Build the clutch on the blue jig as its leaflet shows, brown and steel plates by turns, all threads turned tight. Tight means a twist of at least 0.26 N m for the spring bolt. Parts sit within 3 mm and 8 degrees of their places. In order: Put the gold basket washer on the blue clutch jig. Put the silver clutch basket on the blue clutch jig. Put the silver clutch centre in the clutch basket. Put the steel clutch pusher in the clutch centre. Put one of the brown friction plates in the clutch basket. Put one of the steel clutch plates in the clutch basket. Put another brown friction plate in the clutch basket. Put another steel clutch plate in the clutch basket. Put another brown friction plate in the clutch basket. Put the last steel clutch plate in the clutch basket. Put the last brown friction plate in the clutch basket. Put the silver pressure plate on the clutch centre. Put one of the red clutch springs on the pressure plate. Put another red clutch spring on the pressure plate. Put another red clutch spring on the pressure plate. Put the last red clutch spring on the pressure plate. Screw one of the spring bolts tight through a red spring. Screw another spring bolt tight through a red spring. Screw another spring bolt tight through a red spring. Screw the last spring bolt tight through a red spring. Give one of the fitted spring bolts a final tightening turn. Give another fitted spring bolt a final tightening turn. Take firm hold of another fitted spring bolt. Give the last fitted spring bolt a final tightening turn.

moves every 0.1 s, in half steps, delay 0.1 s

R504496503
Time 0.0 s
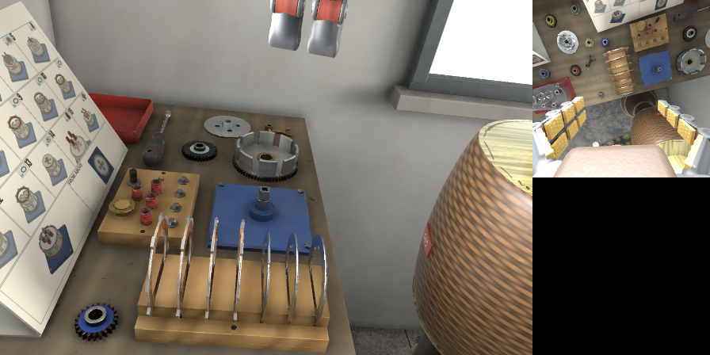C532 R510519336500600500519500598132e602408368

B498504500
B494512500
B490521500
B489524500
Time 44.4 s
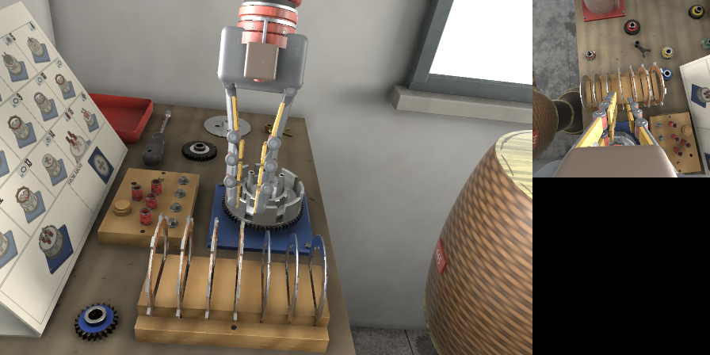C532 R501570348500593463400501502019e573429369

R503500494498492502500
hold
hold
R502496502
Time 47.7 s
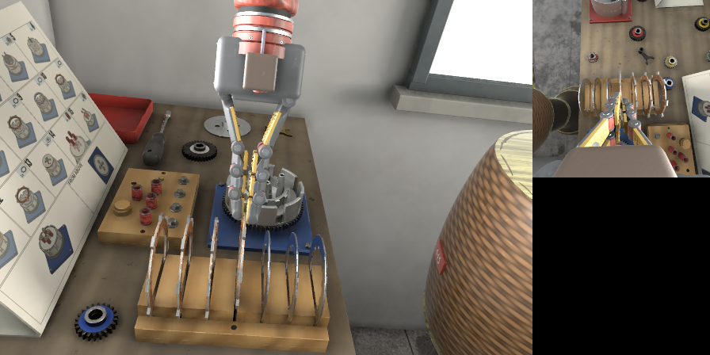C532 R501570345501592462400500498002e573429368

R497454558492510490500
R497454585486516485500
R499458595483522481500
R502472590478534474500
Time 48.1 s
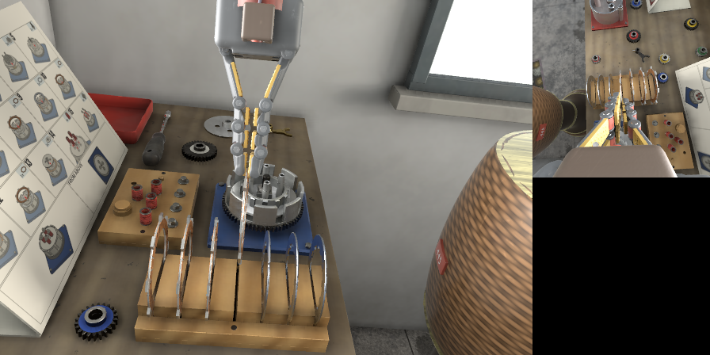C532 R500559358504589456400507506002e574427376

R508492577472542464500
R512510567467548459500
R513518561465552459500
R517522560463554459500
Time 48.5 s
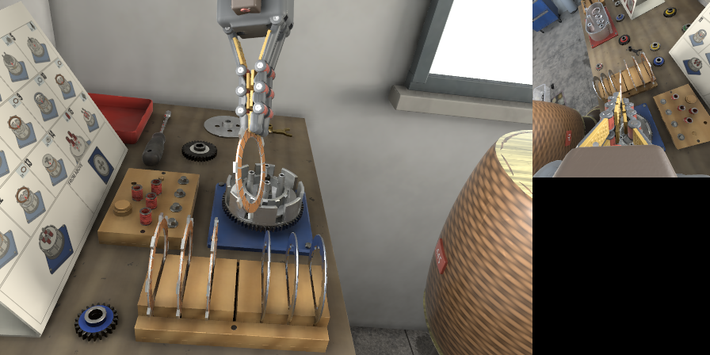C532 R501558372508579439409530527002e568432387

R520522559463554457500
R522522555463552457500
R525524553465552457500
R525522549465552459500
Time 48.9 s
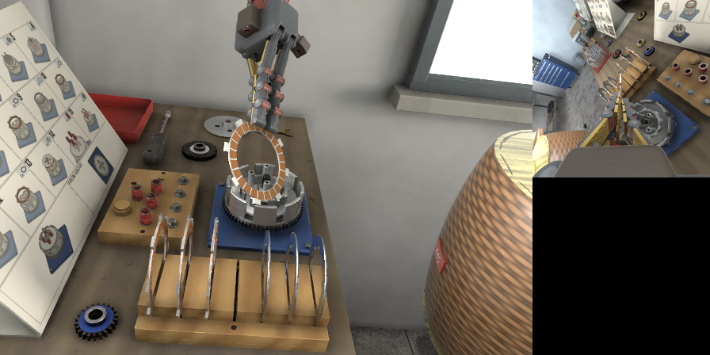C532 R504563384502559419438564545002e562443404

R528522548465552459500
R529526542467550459500
R528530536468546462500
R524532527473540469500
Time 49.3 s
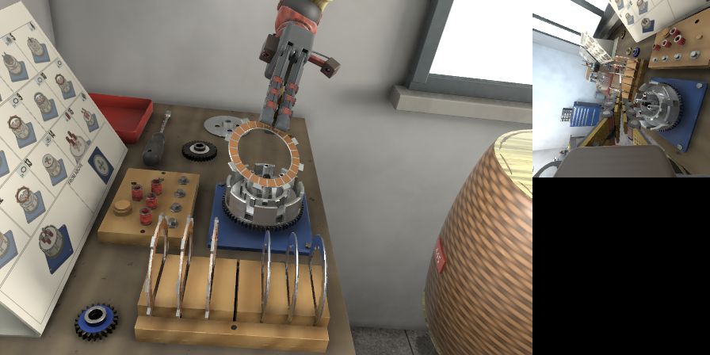C532 R510569395482537409482590540002e564455422

R521534520476534473500
R516536511484526479500
R511534506489518484500
R506528503495510493500
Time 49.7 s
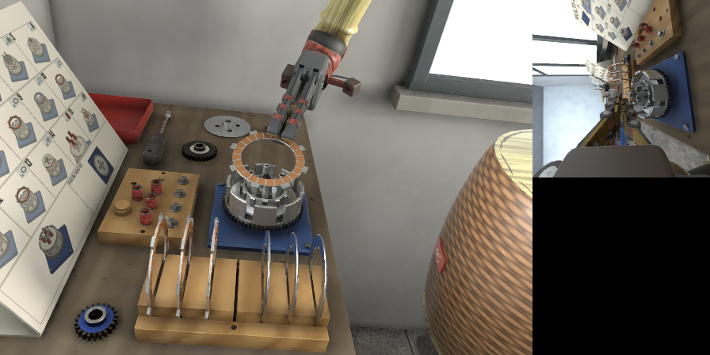C532 R514577399467527410507596526002e566463430

R502522500498504498500
R502512498
hold
hold
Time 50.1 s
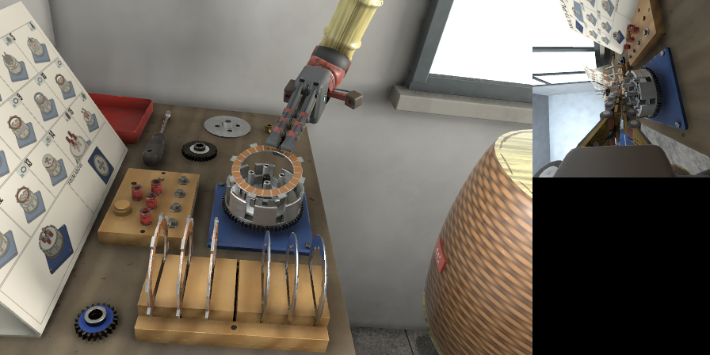C532 R514581400465526410510597524002e566466432

hold
hold
hold
R501496496
R501496494
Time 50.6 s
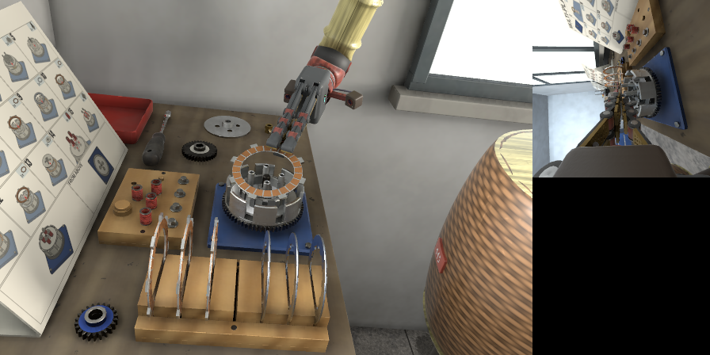C532 R514581400465526410510596524002e566466432

hold
hold
hold
R502506498
R503514496
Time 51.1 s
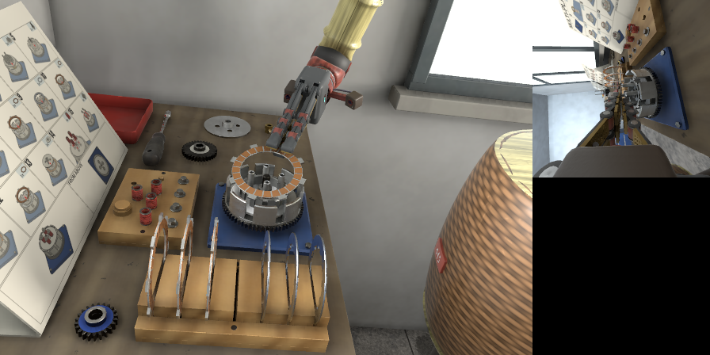C532 R514581399465526410510596524002e566465431

R503520494500502500500
R503518496
R503516496
R502512498
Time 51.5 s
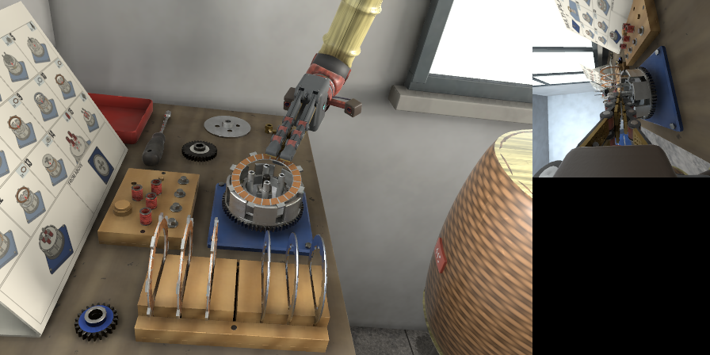C532 R514585399464526410510597524002e564469433

hold
hold
hold
R502498498502500500510
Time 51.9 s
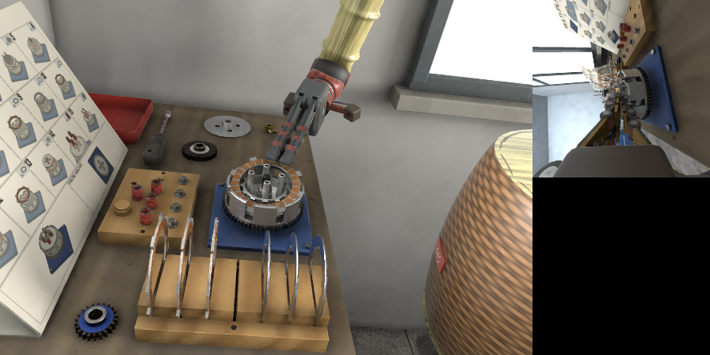C532 R514587399464526410510597524002e564470433

R502498498500500500507
hold
hold
Re488496508
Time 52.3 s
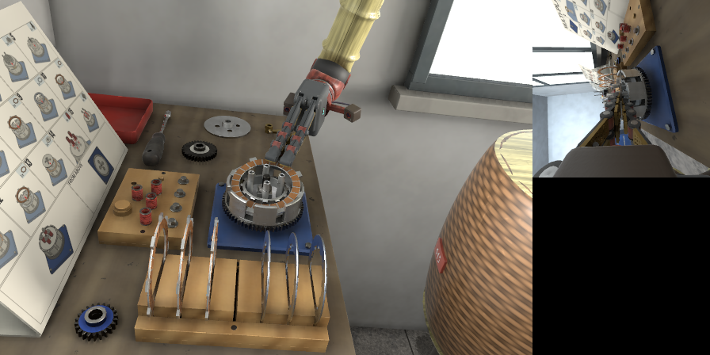C532 R514587399464526410510597524003e564470433

hold
R500498498
R505498507
R509498516
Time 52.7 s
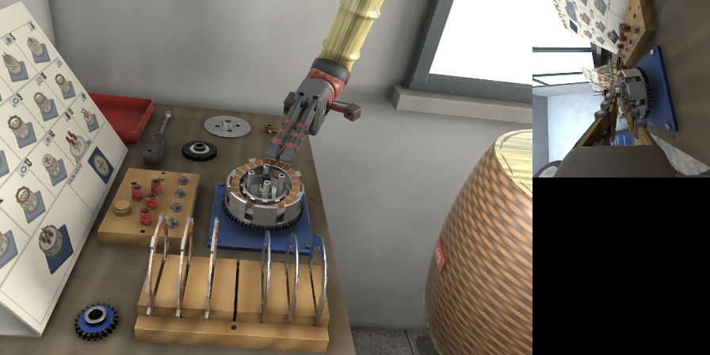C532 R514587399464526410510596524015e564470434

R512498523
R511494520502500500500
R509480508504506499500
R509462494507514497500
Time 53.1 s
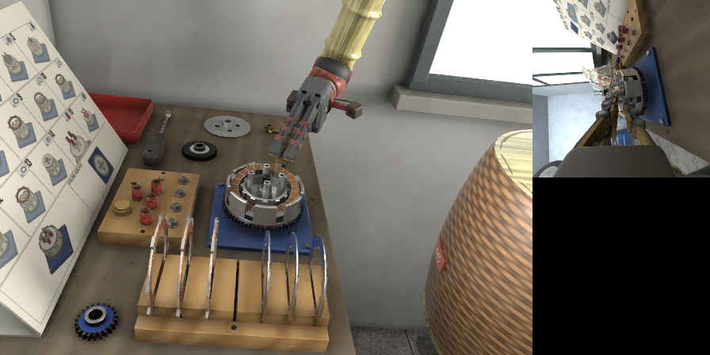C532 R516587403464526410510596524013e566470436

R511448484509522496500
R513440482511524496500
R511444486509522496500
R510454490507518495500
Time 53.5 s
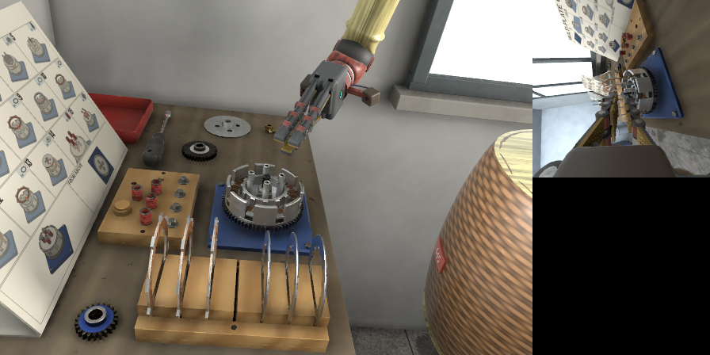C532 R518578402453533418516595528013e573457430

R505466493505514497500
R503476494504510499500
R503486494
hold
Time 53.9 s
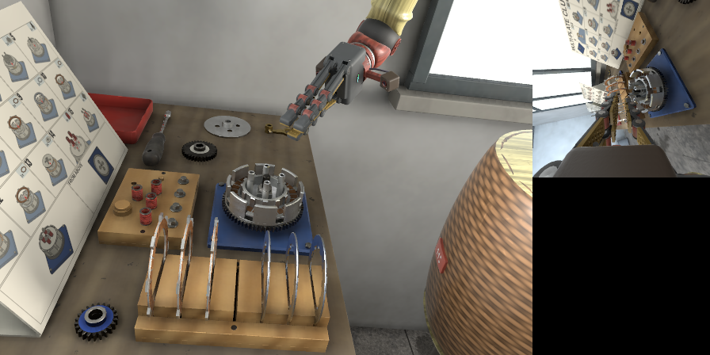C532 R519571400445537425522593530013e579446424

hold
hold
R499494482509484504505
R497494461523468510500
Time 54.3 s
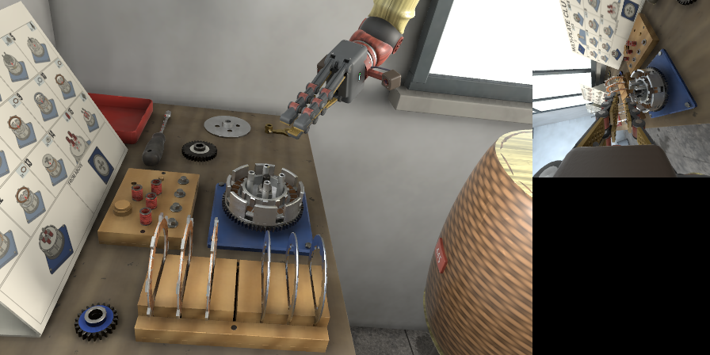C532 R519570400445537425522593530013e580446423

R492492444534452516500
R492492431539442521500
R491490429543436522500
R491492429545434522500
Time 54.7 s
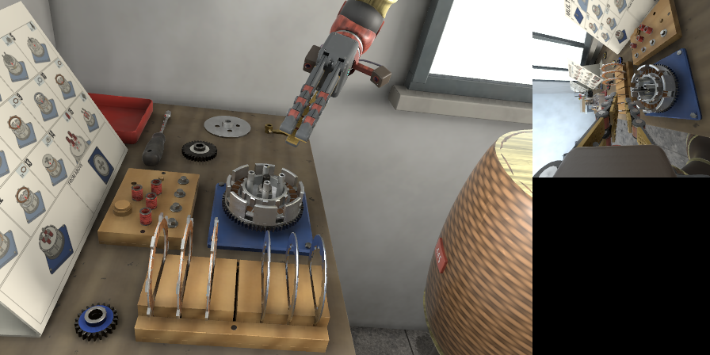C532 R518570390465549420500585552014e575441414

R491492429545434522500
R491492429543434522500
R492490431543436522500
R492490433543436522500
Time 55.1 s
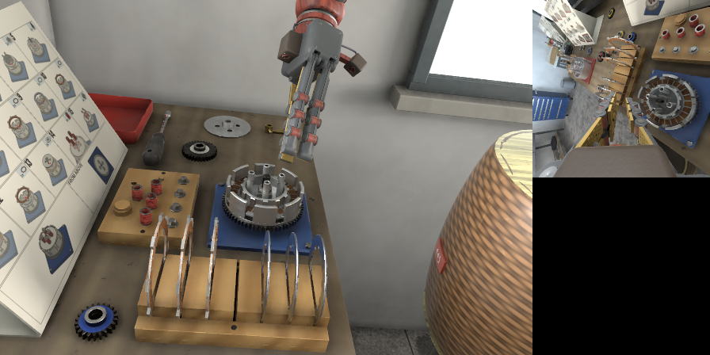C532 R515569374495572431454560566018e572431391

R490490433542436524500
R490492433542436524500
R490494433543436522500
R490496431543436522500
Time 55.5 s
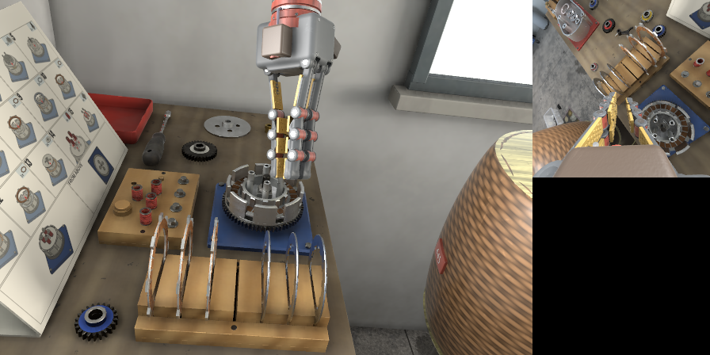C532 R513568360507590457419530550018e576425374

R488500431541438522500
R488504431539442521500
R490508441531452518500
R493508452524462515500
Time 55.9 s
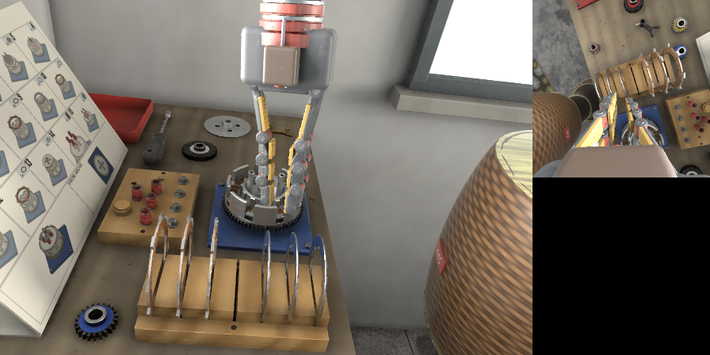C532 R510568347507599485402509520018e578423362

R498506469517474509500
R498502479511482508500
hold
R502496498
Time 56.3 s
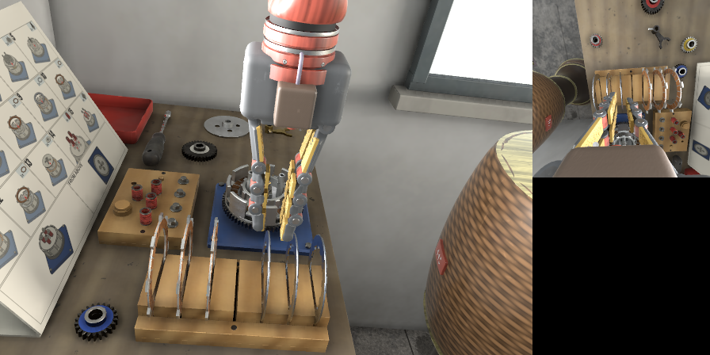C532 R509570339500600500400500499018e578423355

hold
R502496502500500500500
hold
hold
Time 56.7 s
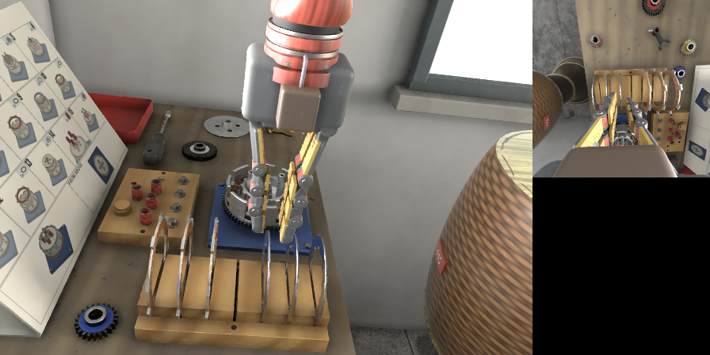C532 R508570339500600500400500498018e579423355

R504498501
hold
R506498503
R505498507
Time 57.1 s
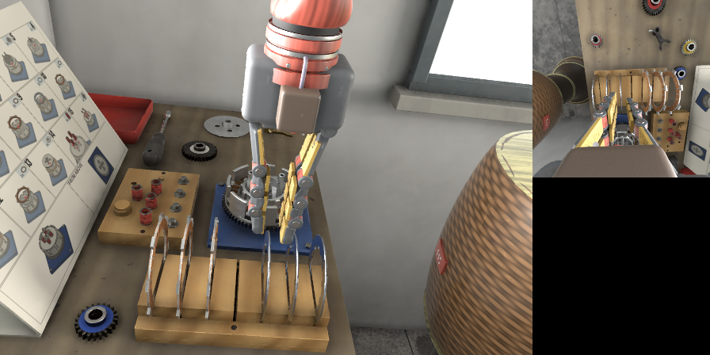C532 R509570339500600500400500497018e579423355

hold
hold
hold
R502506500
R502514498
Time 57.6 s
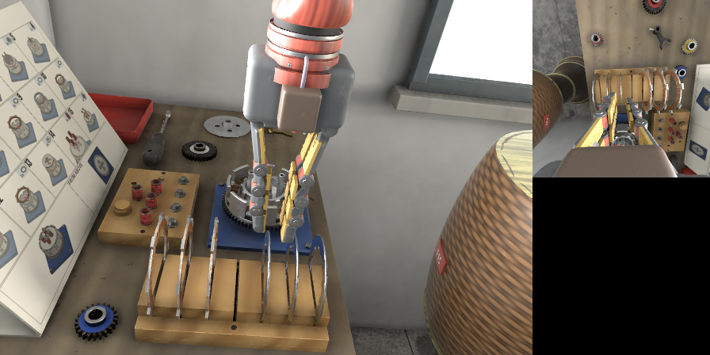C532 R509570339500600500400500498018e578423355

R502518498
R502516500
R502514502
R504514503
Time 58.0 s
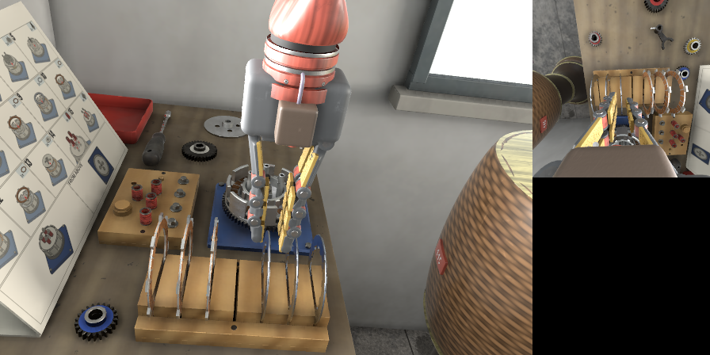C532 R509574339500600500400500497018e576425354

R504512503
R504512503
Re477502494
hold
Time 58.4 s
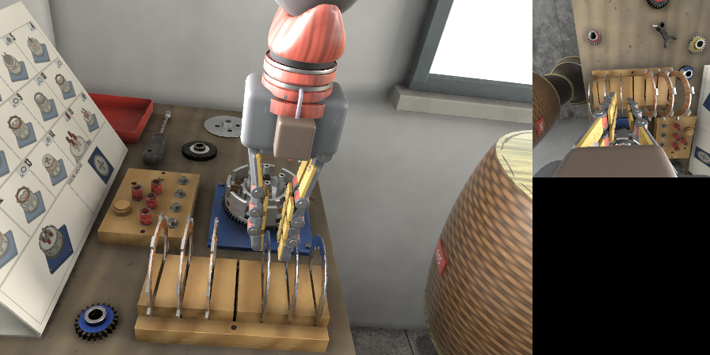C532 R509577339500600500400500497018e574426354

hold
R502496500500500500482
R502496500
hold
hold
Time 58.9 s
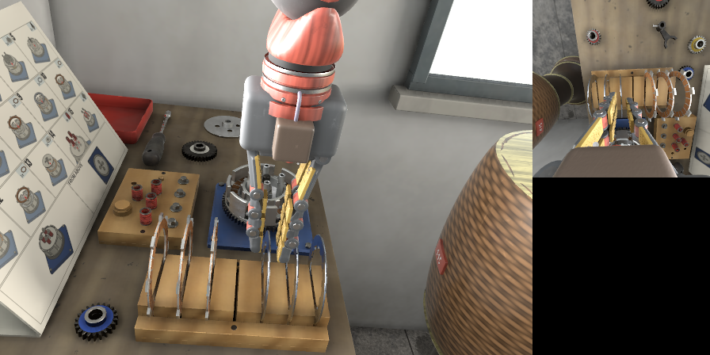C532 R509578339500600500400500497018e574426354

hold
hold
hold
hold
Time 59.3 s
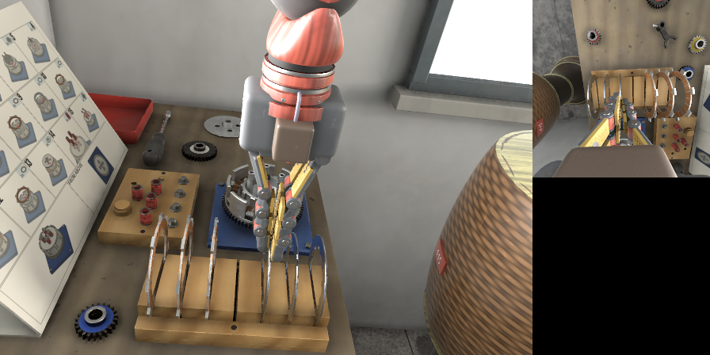C532 R509578339500600500400500497002e573426354

hold
hold
hold
hold
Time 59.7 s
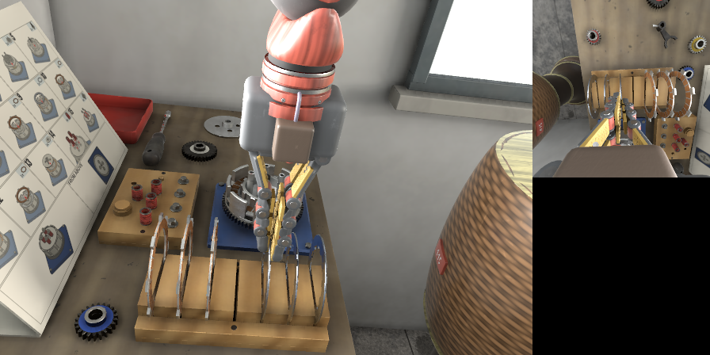C532 R509578339500600500400500498001e573426354

hold
hold
R502496502
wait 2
R502496500
hold
R502492500
R502472502
R502450502
R502440502
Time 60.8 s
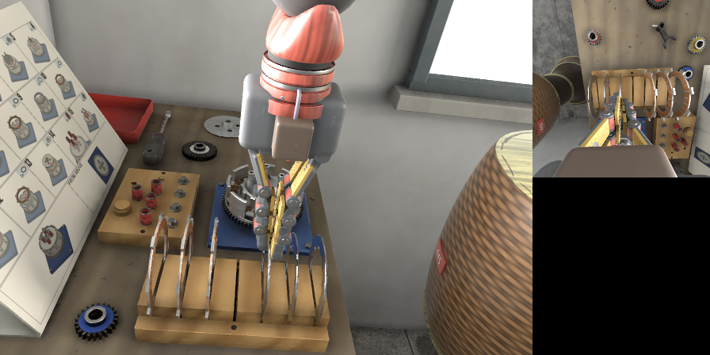C532 R508575339500600500400500498001e576424354

R503440507498502500500
R500444533494506497500
R497446562489514494500
R496448589483522491500
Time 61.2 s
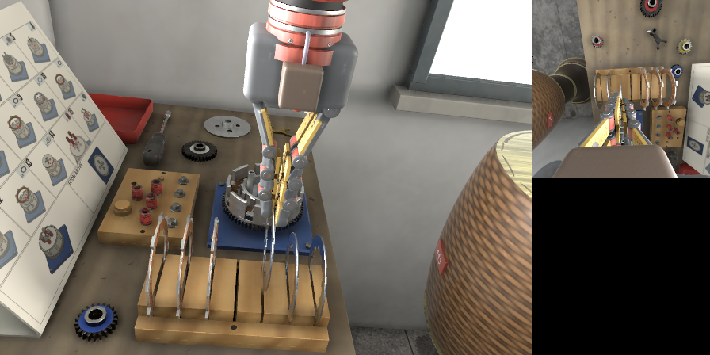C532 R508563343501600498400501500001e582419359

R496446599478530488500
R497464591471540482500
R498486579463550479500
R500506569458556476500
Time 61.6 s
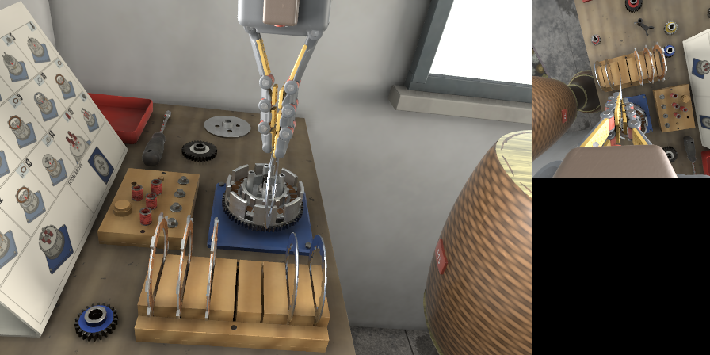C532 R507555360507598482402510519001e583418368

R502514565455560478500
R507518562453560477500
R511520561453560477500
R513520559454560475500
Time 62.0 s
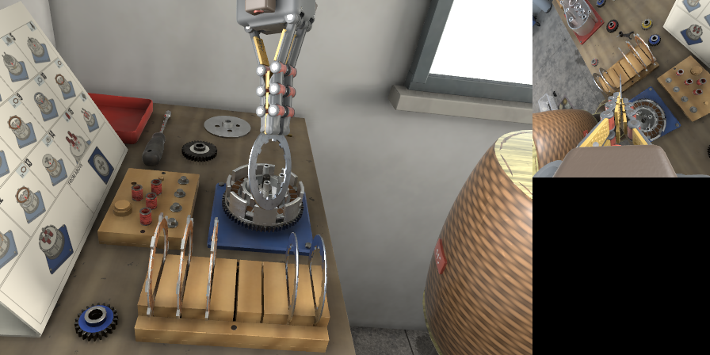C532 R507558373508585449421537549001e573425383

R516522556456560476500
R517524552456560476500
R520524548455560478500
R522524545453560477500
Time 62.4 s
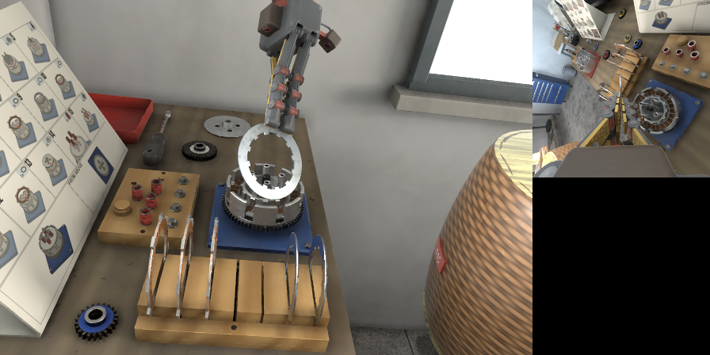C532 R510563385493564423455566559001e569435402

R523526539453560477500
R522528533457556478500
R522532524461552479500
R519534518465546481500
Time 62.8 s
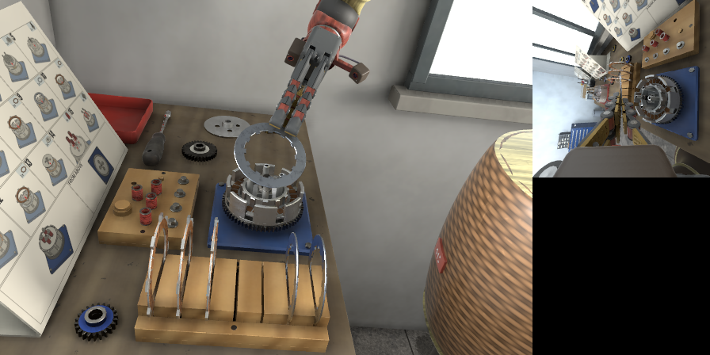C532 R514569394466540415490589545001e570446419

R516536511470540484500
R513534508478530488500
R509532504483522491500
R506528501491512494500
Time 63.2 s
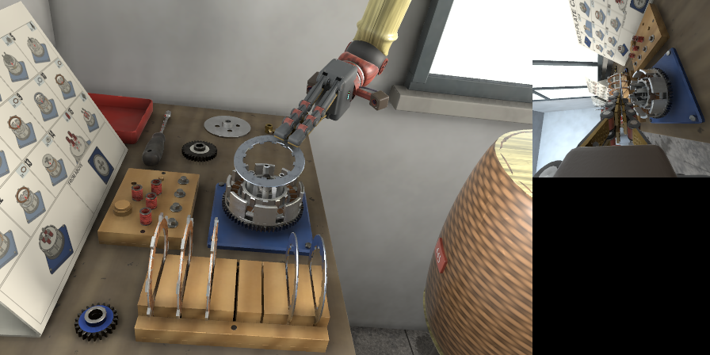C532 R517576397446527420511596525001e573456430

R504524499
R502512498
R503504496500500500500
hold
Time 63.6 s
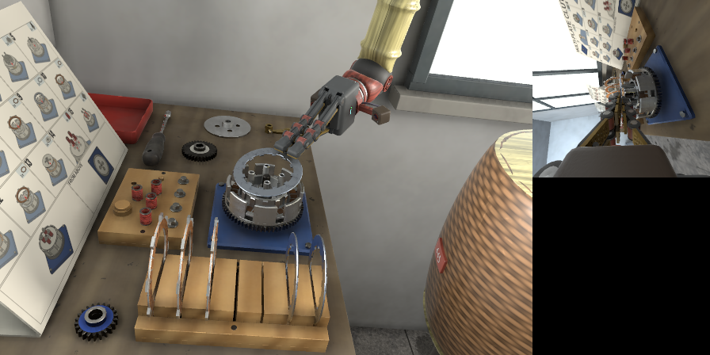C532 R518581397442525422515597520001e572462433

hold
hold
R500496498
R499496496
hold
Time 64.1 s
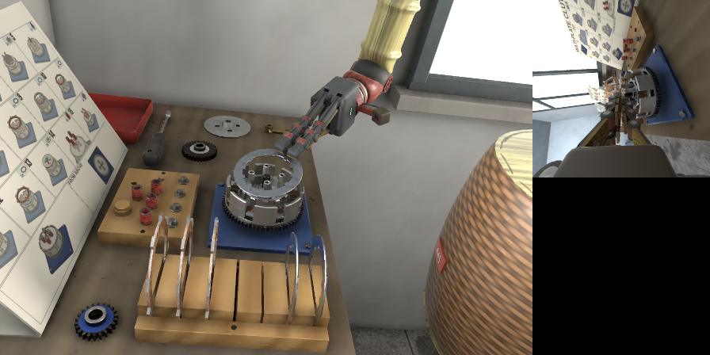C532 R518582397442525422515597520001e572462433

R501496496
hold
hold
R502508498
R504520499
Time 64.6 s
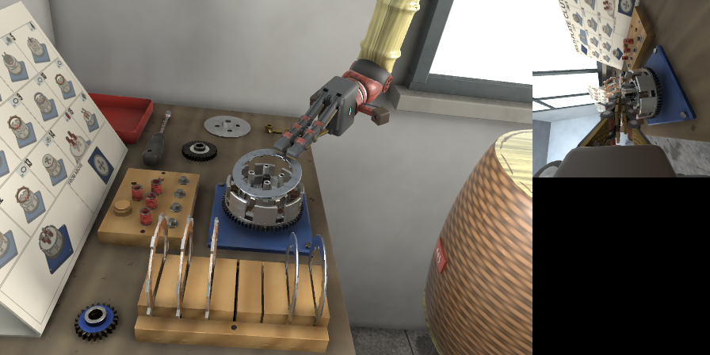C532 R517581397442525422515597520001e572462433

R504524499
R502518498
R502508498502502500500
hold
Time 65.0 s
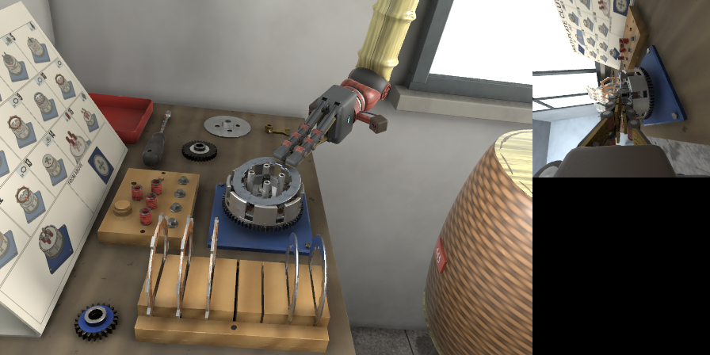C532 R518586397442525422515597519001e571466434

hold
hold
R500498498500500500510
R500498498500500500507
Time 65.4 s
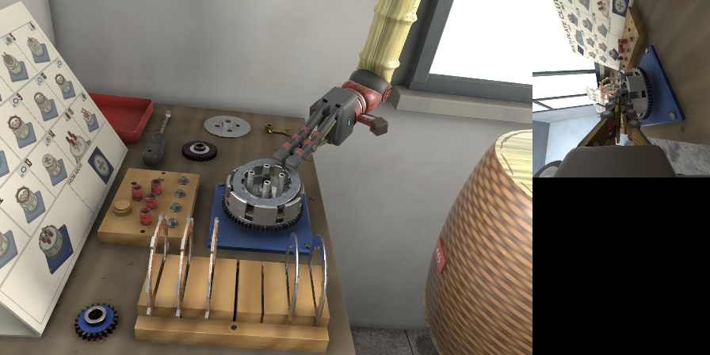C532 R518586397442525423515597520001e571466435

hold
hold
hold
hold
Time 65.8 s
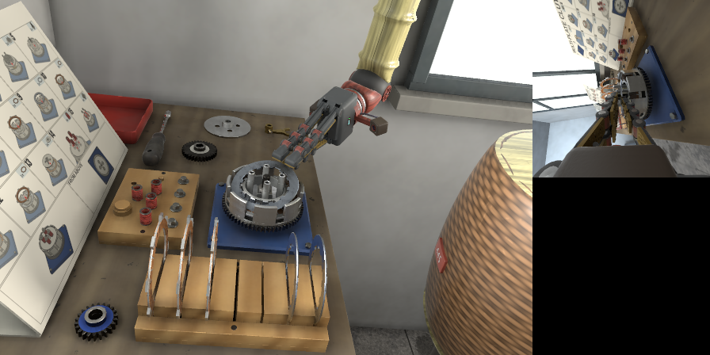C532 R518587397442525423515597520012e571466435

R504498501
R509498506
R512496512
R514496515
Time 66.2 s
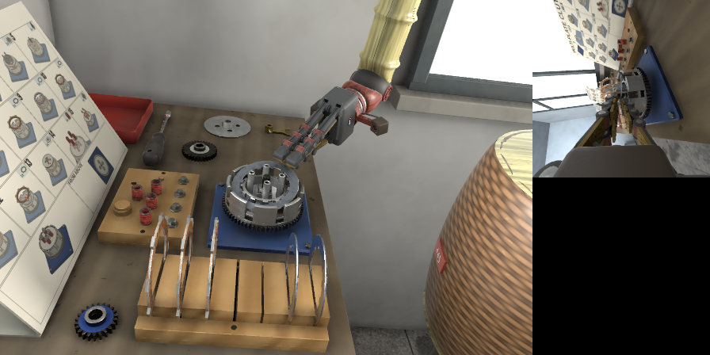C532 R519587398442525423515597520012e571466435

R510488510502498498500
R506474503505498497500
R500456498509498496500
R499446494509500494500
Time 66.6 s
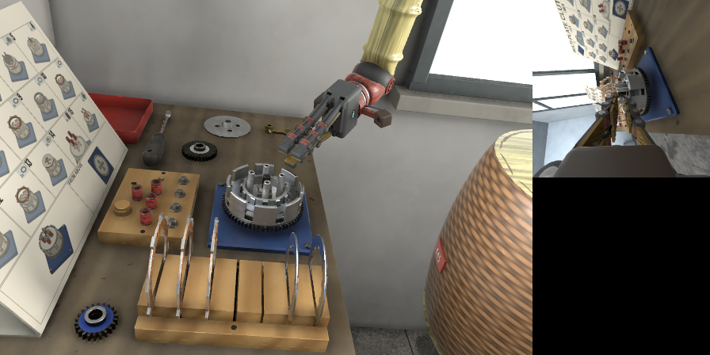C532 R520584400443527423516596522013e574464435

R497444495509500494500
R499448496509498494500
R498458498507498495500
R498468498505498497500
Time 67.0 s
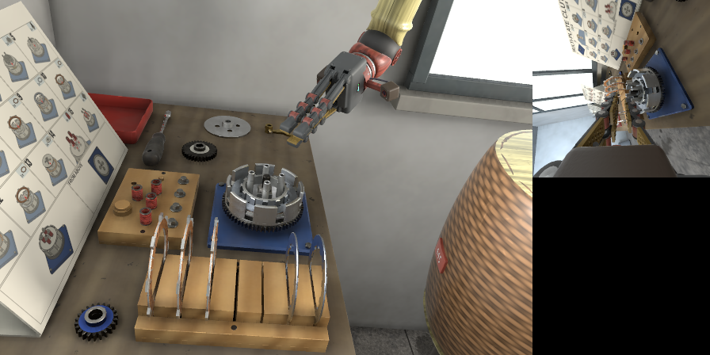C532 R519572400445536425521593529013e578448426

R500480498
R500490498502500498500
hold
R503496496500500500500
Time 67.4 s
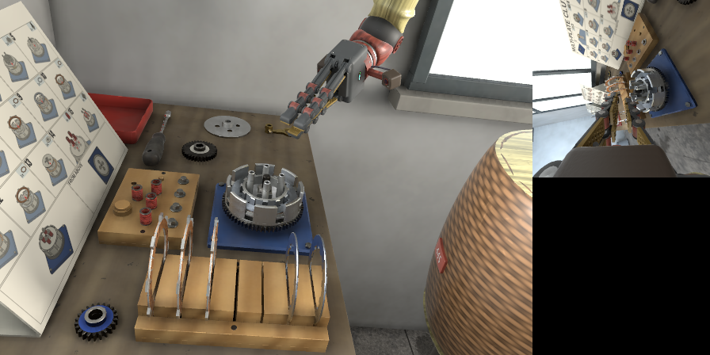C532 R519570400445538425522593530013e579445424

hold
R498496491503492505505
R490496478512480512500
R483494462521466520500
